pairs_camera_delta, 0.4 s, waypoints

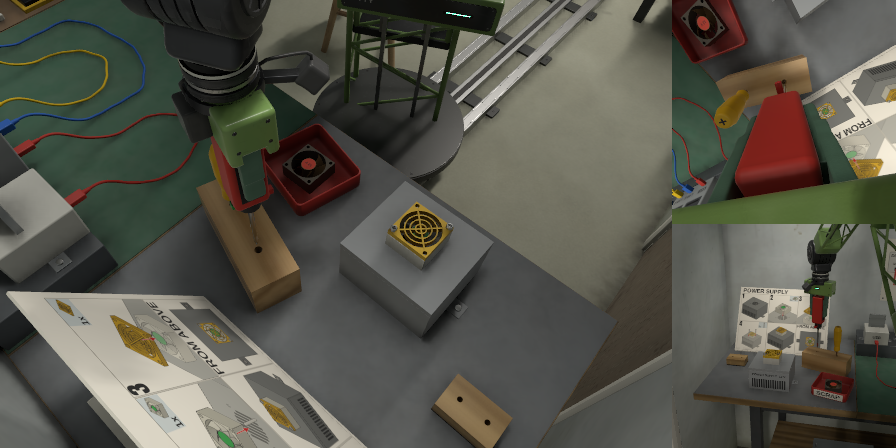R -99 -51 555, -1 53 85, 49 74 -46, 41. Camera 1472, 1 -53 -85

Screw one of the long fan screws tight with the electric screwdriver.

position x=+41 y=-30 z=-47 rotation rx=-0.1 ry=+0.0 rz=+0.0 grip=-10
